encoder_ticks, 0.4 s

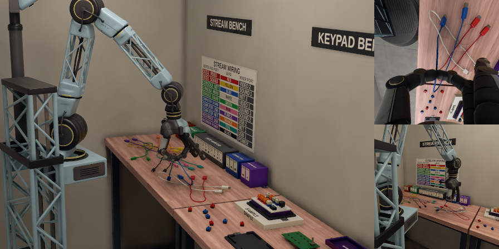R joints 42 6 1 133 3 37 -34, 401 -287 142, 6 -1 -100, 99 -16 6, 0, tips 0 -11 158, 30 102 174, 0 7 161, -30 106 171. Torso joints 470. Base. Camera -902 -2156 818, 57 79 -23, 81 -59 1
2529,2120,2061,3564,2079,2472,1658,0,0,-11,158,30,102,174,0,7,161,-30,106,171,470,0,0,2048

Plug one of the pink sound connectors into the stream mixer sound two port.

2499,2052,2078,3505,2076,2602,1666,0,0,5,147,30,108,170,0,-21,139,-30,98,175,470,0,0,2048
